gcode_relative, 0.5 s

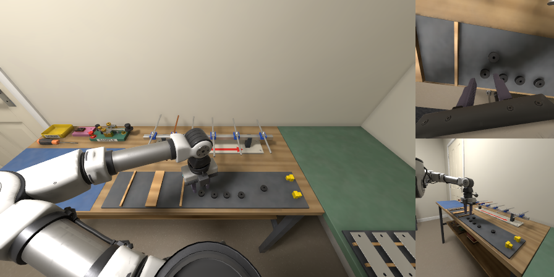R 548 26 862, -1 -1 -100, 37 -93 0, 38. Base. Head 0 42. Camera 254 0 1367, 74 0 -67, 0 -100 0

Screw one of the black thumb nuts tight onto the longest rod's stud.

G91 G1 X0.0 Y0.0 Z-9.3 A0.1 B-0.1 C0.2 S38.4
